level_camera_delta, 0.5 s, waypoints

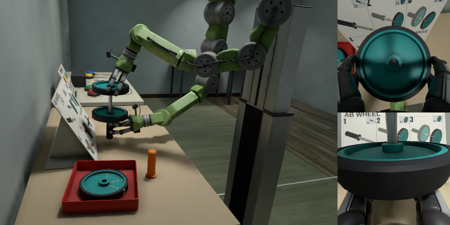R -238 453 1128, -95 12 -28, -28 0 96, 23, tips 19 -20 146, 18 19 146, -18 20 146, -18 -20 146. L -228 270 1128, -43 90 -3, -15 -3 99, 126, tips 19 84 140, 18 -85 139, -18 -81 141, -18 81 141. Base. Camera 536, 2 31 95, 100 -7 0

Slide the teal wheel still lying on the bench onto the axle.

R500499500500500500485t500532483i500458475m501457474r500544471 L499545500500500501500t498461509i501556509m501552508r501455508 B500500500
